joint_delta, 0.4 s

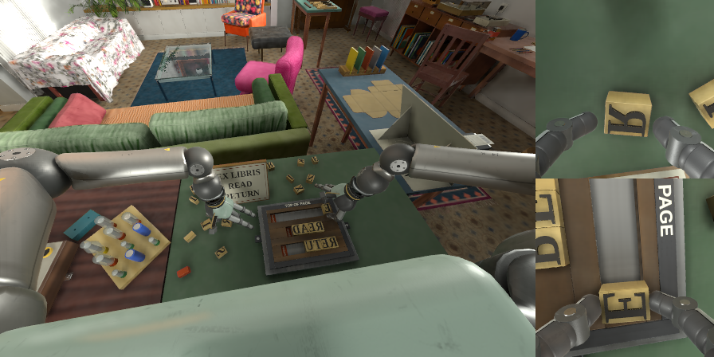R joints 84 75 -109 129 -56 -15 137, 392 -283 65, 15 21 -97, 99 -1 15, 33, tips 0 -26 145, 23 93 137, 0 25 146, -23 91 138. L joints 80 30 -103 113 -75 -14 65, 415 104 39, -1 -3 -100, 27 96 -3, 42, tips 0 31 145, 23 -103 129, 0 -29 147, -23 -102 129. Torso joints 786. Base. Head -9 54. Camera 127 -12 682, 57 -9 -81, -15 -99 0

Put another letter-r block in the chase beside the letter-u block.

R495497497493504504496485t500504499i500500500m500495499r500500500 L518492454491543503495477t500494500i500501501m500506499r500501501 B500500500
